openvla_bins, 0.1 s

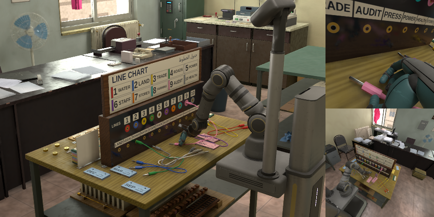R 86 190 2343, -49 82 31, 5 -32 95, 15, tips 14 20 90, 14 58 91, 5 37 62. Base. Camera 942, -1 -95 -32

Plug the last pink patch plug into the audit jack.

128 129 128 128 128 128 47 128 128 128 128 128 128 128 128 128 128 128 128
